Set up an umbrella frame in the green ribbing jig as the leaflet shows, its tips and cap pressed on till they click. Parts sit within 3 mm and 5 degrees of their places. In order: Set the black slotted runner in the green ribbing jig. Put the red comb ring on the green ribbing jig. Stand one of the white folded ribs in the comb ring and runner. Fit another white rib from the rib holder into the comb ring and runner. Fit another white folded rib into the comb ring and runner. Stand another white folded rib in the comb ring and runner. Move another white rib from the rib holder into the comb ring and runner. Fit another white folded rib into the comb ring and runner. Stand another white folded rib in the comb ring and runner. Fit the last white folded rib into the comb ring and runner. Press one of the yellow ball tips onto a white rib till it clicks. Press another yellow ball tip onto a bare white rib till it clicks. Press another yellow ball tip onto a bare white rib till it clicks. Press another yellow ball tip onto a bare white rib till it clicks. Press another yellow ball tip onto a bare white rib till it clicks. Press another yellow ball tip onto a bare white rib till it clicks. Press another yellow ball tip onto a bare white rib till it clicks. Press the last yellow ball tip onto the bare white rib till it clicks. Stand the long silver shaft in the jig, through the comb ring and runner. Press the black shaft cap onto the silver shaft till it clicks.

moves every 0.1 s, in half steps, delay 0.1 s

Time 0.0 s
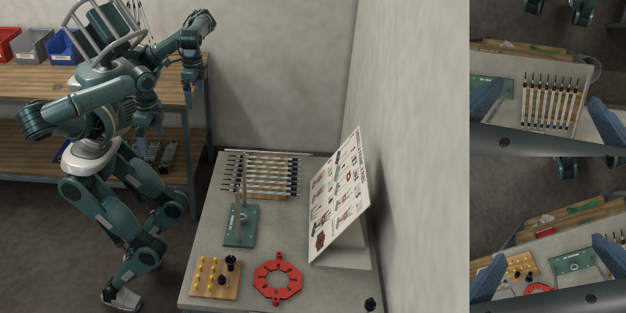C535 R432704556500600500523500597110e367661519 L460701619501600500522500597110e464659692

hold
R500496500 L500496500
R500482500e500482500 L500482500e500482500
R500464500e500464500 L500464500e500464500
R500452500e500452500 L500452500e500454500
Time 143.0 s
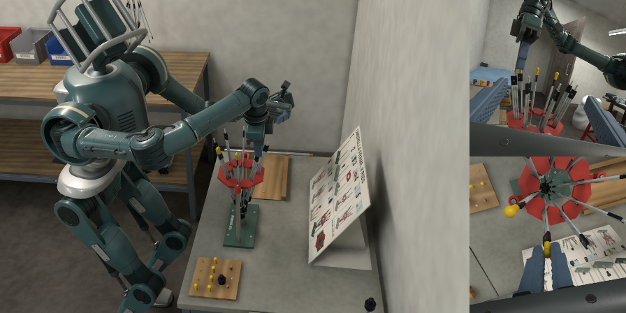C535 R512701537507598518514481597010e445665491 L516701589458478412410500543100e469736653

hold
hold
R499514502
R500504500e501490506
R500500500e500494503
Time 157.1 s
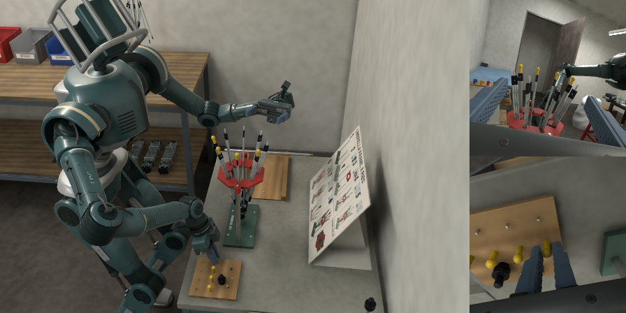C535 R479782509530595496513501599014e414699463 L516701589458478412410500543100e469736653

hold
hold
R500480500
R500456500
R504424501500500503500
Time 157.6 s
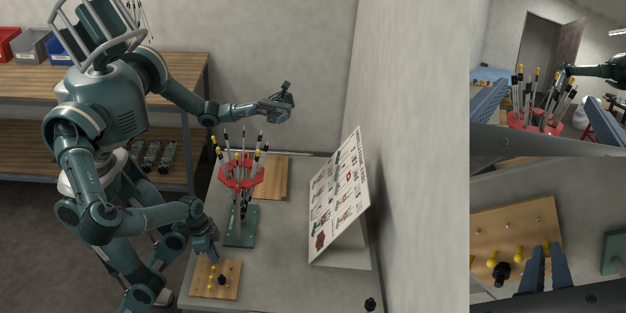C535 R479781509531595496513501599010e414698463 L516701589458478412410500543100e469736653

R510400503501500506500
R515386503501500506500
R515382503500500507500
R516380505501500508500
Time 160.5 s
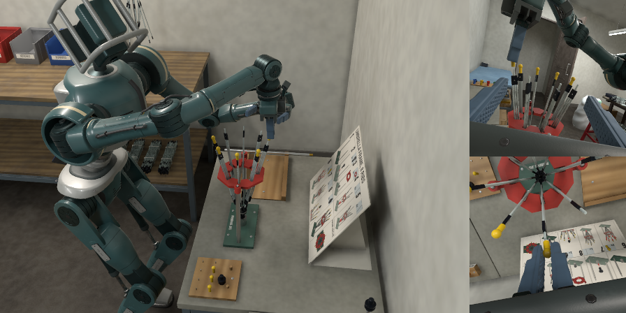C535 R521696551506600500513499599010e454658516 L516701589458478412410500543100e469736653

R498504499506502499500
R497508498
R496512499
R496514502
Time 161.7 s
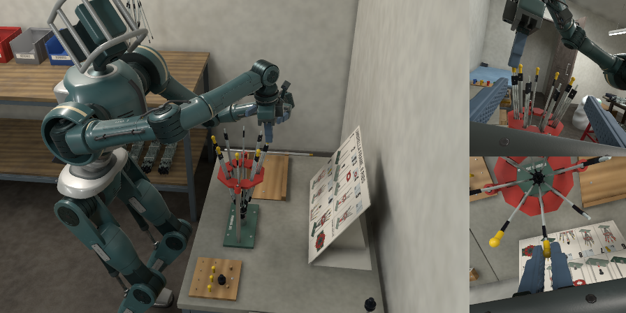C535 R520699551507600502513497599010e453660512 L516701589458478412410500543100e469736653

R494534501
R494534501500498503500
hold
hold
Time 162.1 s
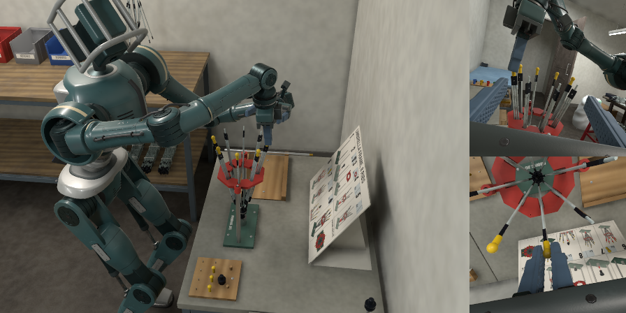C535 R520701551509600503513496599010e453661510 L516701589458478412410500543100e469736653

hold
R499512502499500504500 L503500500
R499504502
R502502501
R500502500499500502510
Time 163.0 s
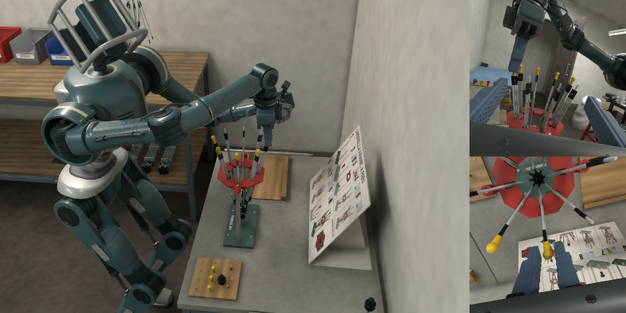C535 R520701551507600503513496599019e453661511 L516701589458478412410500543100e469736653

R496462482
R487434463
R461444437
R435476419
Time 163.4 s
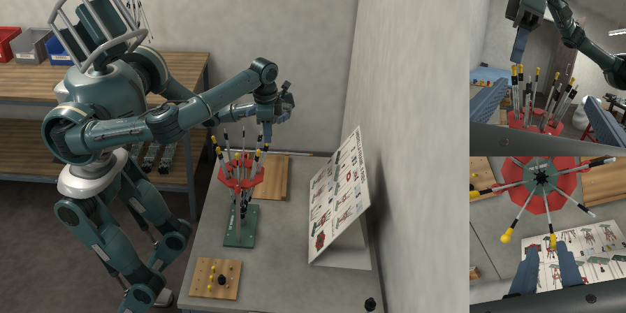C535 R519694547508600503513496599024e452658509 L516701589458478412410500543100e469736653

R420500405
R418506406499500502500
R420520410e428510401
R424538413497500500500e425520409
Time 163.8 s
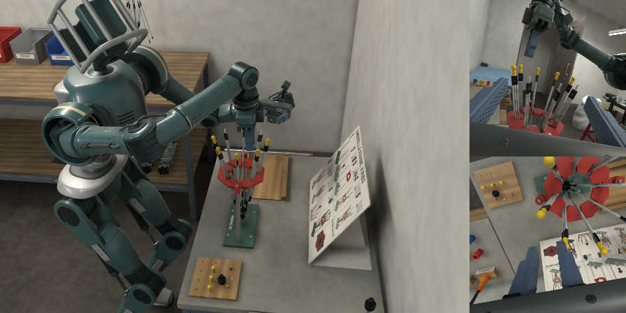C535 R504691529508600502513497599024e441658487 L516701589458478412410500543100e469736653

R433564422
R444584435
R458602452500500500500
R469612468
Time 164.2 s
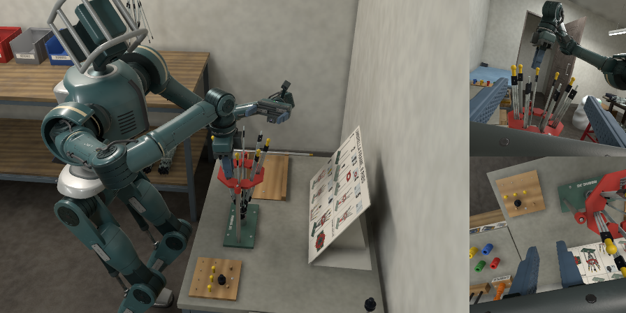C535 R490703513509600501513498599024e426664470 L516701589458478412410500543100e469736653

R476620478
R482622480498498499500
R482622480e481546486
R481620482e482544487
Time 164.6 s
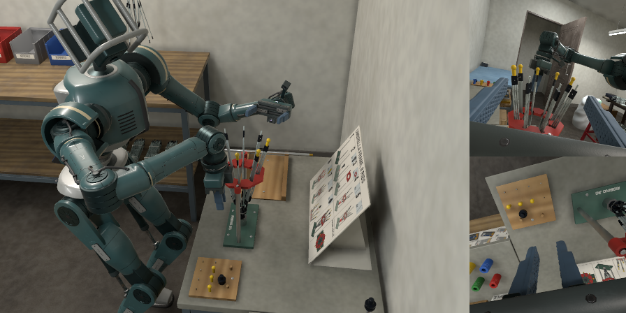C535 R484728507509600500513499599024e419676463 L516701589458478412410500543100e469736653

R483620483e484540491
R483620483e485546494
R483620483498500499500e490546497
R483616483
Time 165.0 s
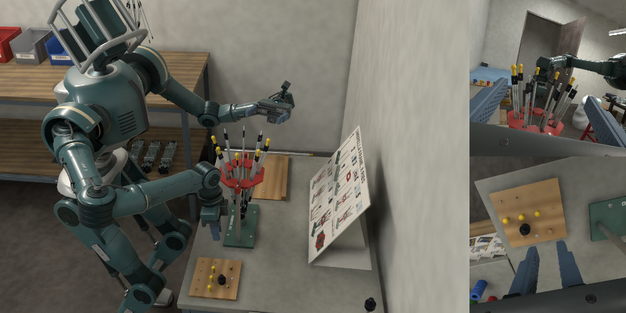C535 R481750504509600500513499599024e415685461 L516701589458478412410500543100e469736653

R486600485
R489572487
R493540493
hold
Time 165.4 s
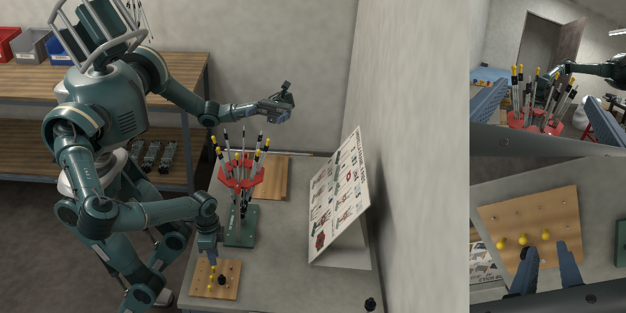C535 R478774500510600499513500599024e414693462 L516701589458478412410500543100e469736653

hold
hold
hold
R500512503
R500526503
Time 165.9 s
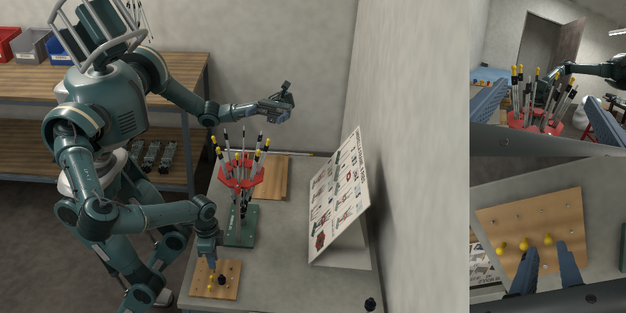C535 R477776499510600499513500599024e414694462 L516701589458478412410500543100e469736653

R500536503
R502532501
R500520500
hold
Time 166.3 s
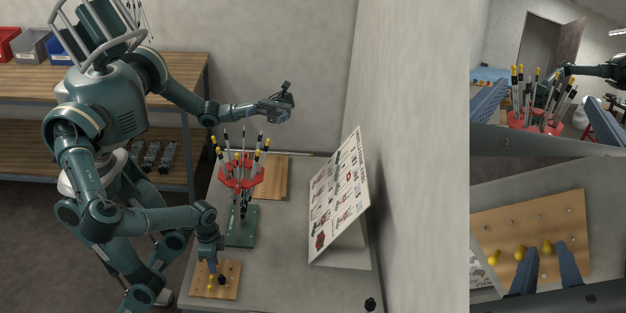C535 R477781500510600499513500599024e415697463 L516701589458478412410500543100e469736653

hold
R500500500498500499476
hold
hold
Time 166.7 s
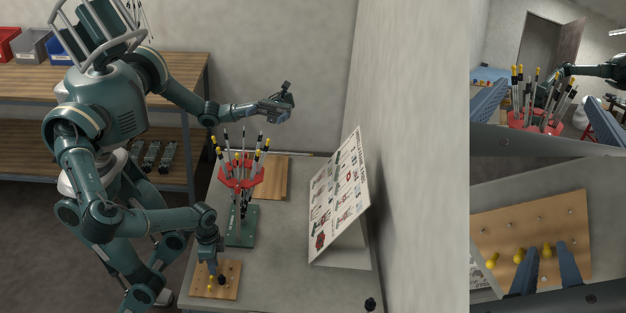C535 R477783500510599498513500599021e415697463 L516701589458478412410500543100e469736653

hold
hold
hold
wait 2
R500478500
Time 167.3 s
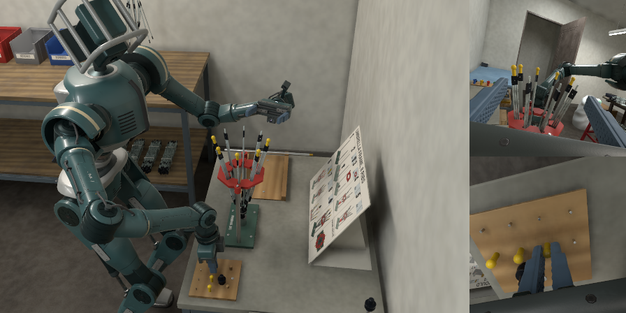C535 R477783500510599498513501599010e415697463 L516701589458478412410500543100e469736653

R500452500
R501418506498500499500
R501392513497500498500
R502376518495500496500
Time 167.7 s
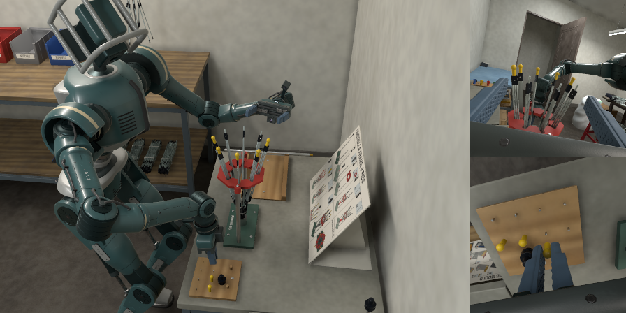C535 R477770501511599497513501599010e414694461 L516701589458478412410500543100e469736653

R500374520495500496500e499444494
R500372520495500496500
R499374519495500496500
R502372518494500495500
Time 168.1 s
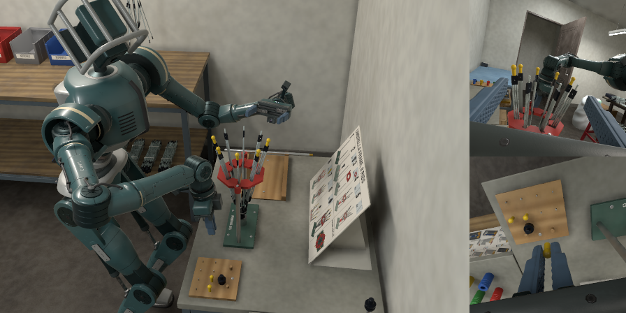C535 R478743505514599494513504599010e413682460 L516701589458478412410500543100e469736653

R500374520494500495500
R502372521492500497500
R502374524492500497500
R505378538494500495500e531434529
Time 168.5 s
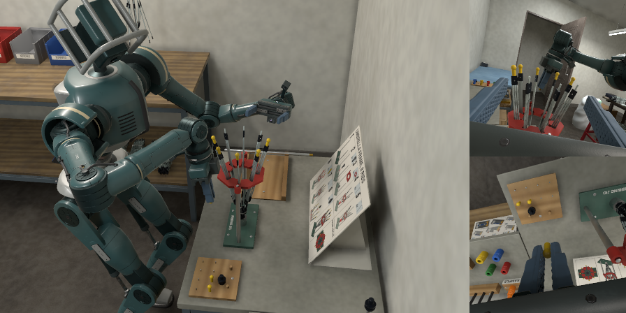C535 R477720509517598490513508599010e415672462 L516701589458478412410500543100e469736653

R506386554495500496500
R508406575495500496500
R512428595494500495500e559440565
R514452614494500495500e557428581
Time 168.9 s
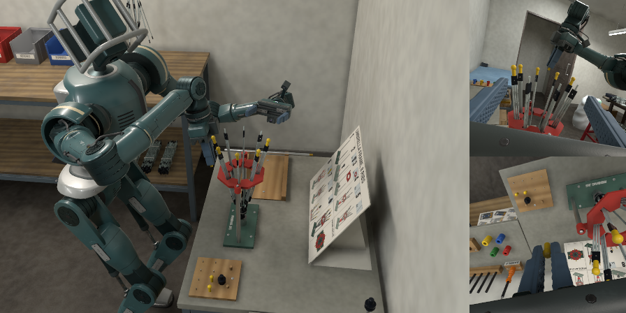C535 R479694522520597486513512598010e423659470 L516701589458478412410500543100e469736653

R515472622496500495500e558436591
R516488625498500496500e560458595
R516496625498500496500e559470602
R516496628498500496500
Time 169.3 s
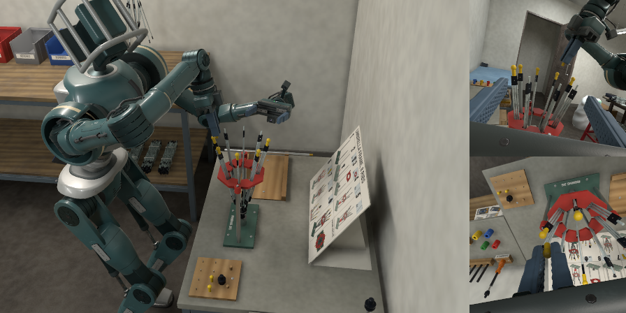C535 R481689544523596483513515598010e436646488 L516701589458478412410500543100e469736653

R515500622498500496500
R513516591
R512532551
R510536517
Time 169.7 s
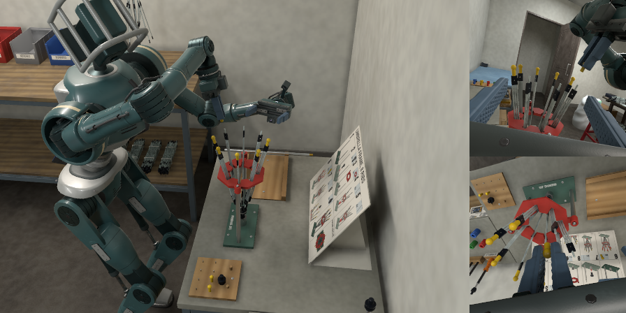C535 R485689569524595480514517598010e445643510 L516701589458478412410500543100e469735653

R504528501498500499500
R501516496
hold
R501500498
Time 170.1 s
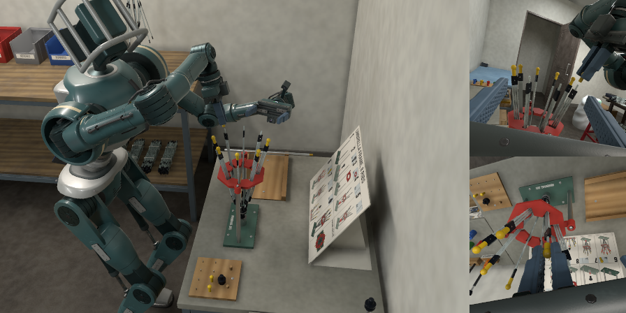C535 R486695571525595480514517598010e447646512 L516701589458478412410500543100e469735653

hold
hold
R502504501503498500500
R503508502
R503512500503500500500
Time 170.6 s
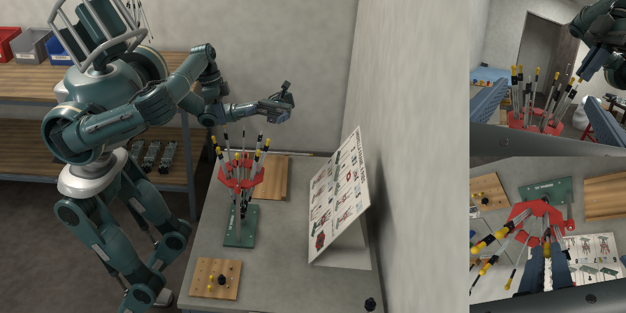C535 R486696571525595481513516598010e447646511 L516701589458478412410500543100e469735653

R502514497
R502512497
R502510497
hold
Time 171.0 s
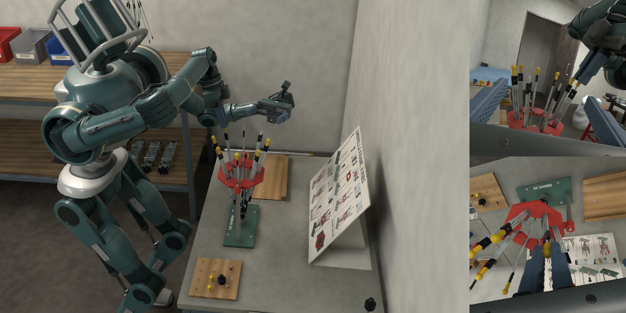C535 R487698570525595482514515598010e448647510 L516701589458478412410500543100e469735653

hold
hold
R502514497
R505524494
R504530491
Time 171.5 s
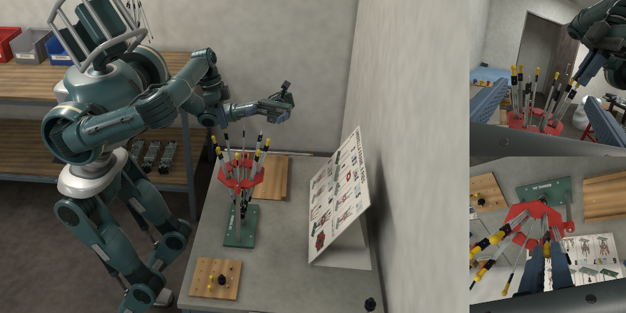C535 R487699570526595482514515598010e448648510 L516701589458478412410500543100e469735653

R504532491
R506532492
hold
hold
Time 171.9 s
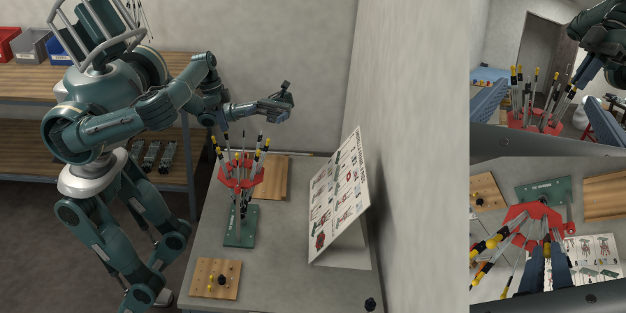C535 R487701570526595482514515598010e448649509 L516701589458478412410500543100e469735653

hold
R502512494
R499502494
hold
R500502497499500502510
R500502500500500500509
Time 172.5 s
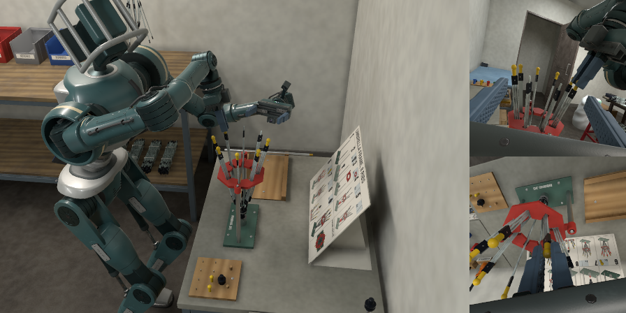C535 R487701570526595482514515598010e448649509 L516701589458478412410500543100e469736653

R500502500500500500500
hold
R498494499500500500505
R492462487
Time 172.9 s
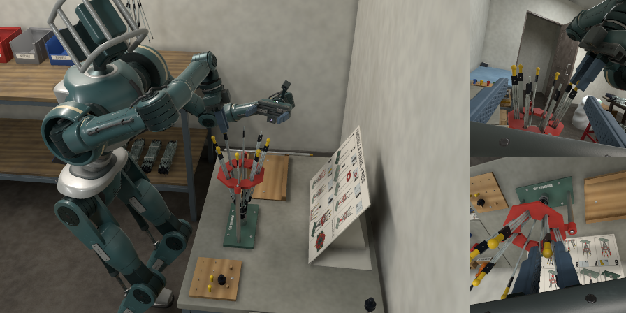C535 R487701569526595482514515598019e448649509 L516701589458478412410500543100e469735653

R485432469
R482444433
R484476399503500500500e452496409
R486496379
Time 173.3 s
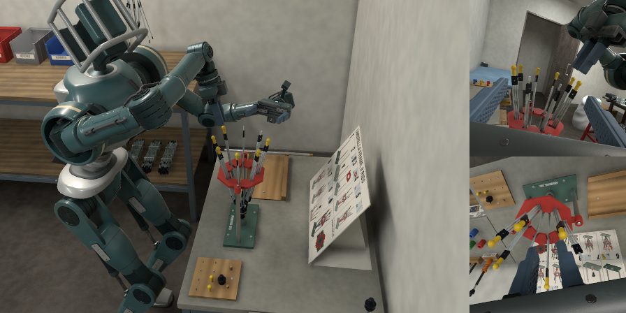C535 R485692565526595482513515598024e444645503 L516701589458478412410500543100e469735653

R485500378503500500500
R484504379
R486510383503500500500
R486526386
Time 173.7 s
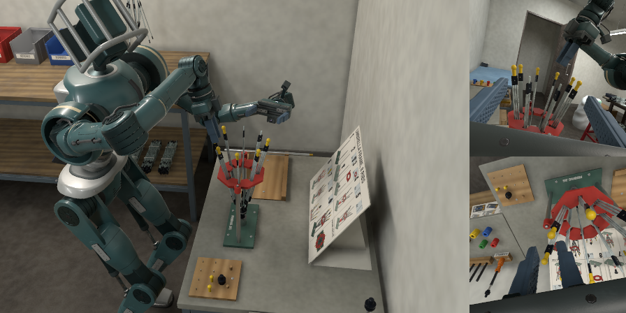C535 R482691540527595484513512598024e431649481 L516701589458478412410500543100e469736653

R489546393503500500500
R490568409503500500500e433550439
R491588424504500501500
R494602444506500499500
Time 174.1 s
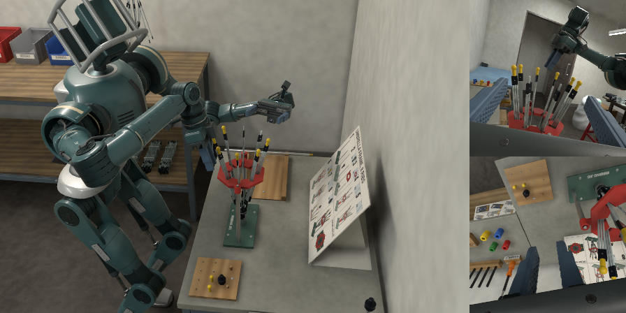C535 R479700515528595487513510599024e417659465 L516701589458478412410500543100e469736653

R496612458
R496616465504498498500
R497616470504498498500
R497616470504500498500e475542487
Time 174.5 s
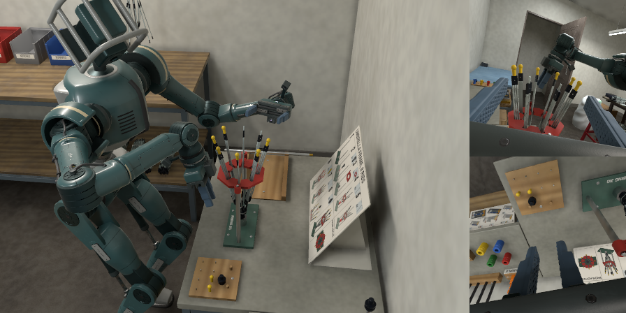C535 R478723505528595490513507599024e408672459 L516701589458478412410500543100e469736653

R497618470504500498500
R498616469504500498500
R497616470506500499500
R497616470506500499500
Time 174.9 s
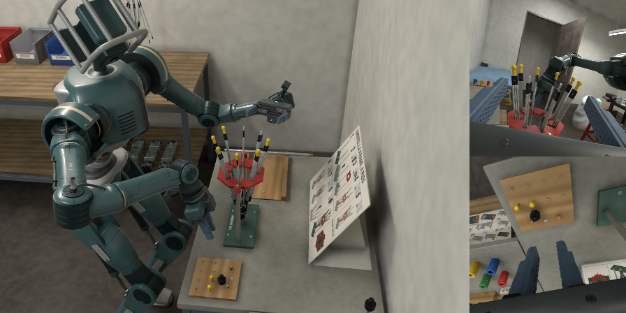C535 R477748498529595492513504599024e404681457 L516701589458478412410500543100e469736653

R497614470504500498500
R498594476
R498572482503498500500
R500538490
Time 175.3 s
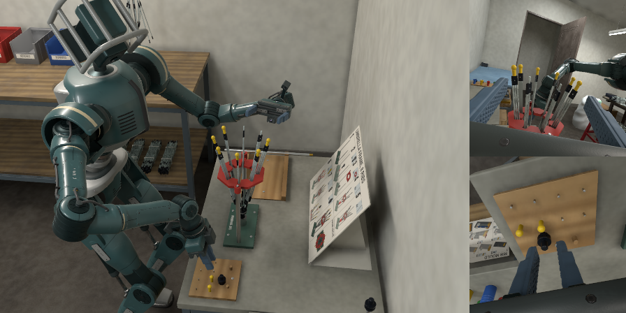C535 R476769493530595495513501599024e403690457 L516701589458478412410500543100e469736653

R500514497501500498500
hold
R500498500
hold
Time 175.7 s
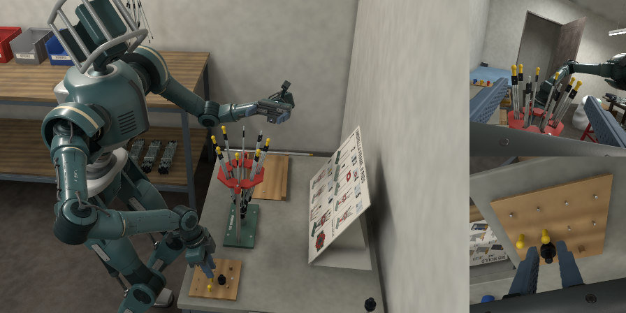C535 R476776491531595496512500599024e402692457 L516701589458478412410500543100e469736653

hold
R501512498e506500502
R501526498e512502504
R501534498e515508506
R501532498e511512505
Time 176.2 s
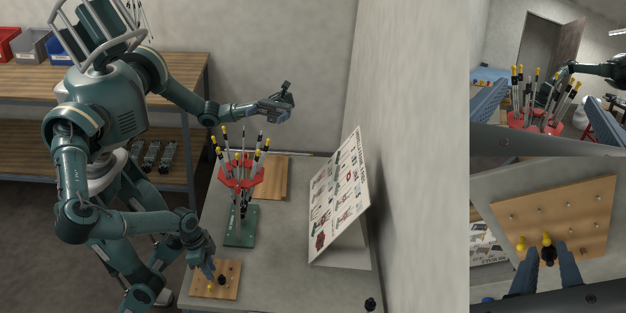C535 R476778491531595496513500599024e404692457 L516701589458478412410500543100e469736653

R501520498e505510504
hold
hold
R500500500500500500476
